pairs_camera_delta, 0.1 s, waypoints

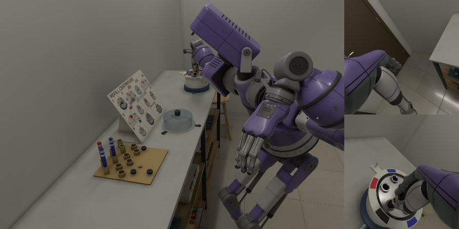R 163 -329 1862, 9 87 48, 1 -48 87, 11, tips 15 34 125, 24 61 125, 6 59 125, -10 43 55. L 203 98 639, 7 89 45, 75 -35 56, 96, tips 15 12 123, 21 -106 124, 4 -106 125, -13 -107 122. Base. Camera 731, -7 -89 -45

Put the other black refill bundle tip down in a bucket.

R: position x=+0 y=-1 z=+0 grip=+3 thumb thumb_x=+0 thumb_y=-2 thumb_z=+0 index index_x=-1 index_y=+2 index_z=+0 middle middle_x=+0 middle_y=+2 middle_z=+0 ring ring_x=+0 ring_y=+0 ring_z=+0 | L: position x=+0 y=+0 z=+0 rotation rx=+0.1 ry=+0.2 rz=+0.4 | base forward=+0 left=+0 turn_left=+0.0
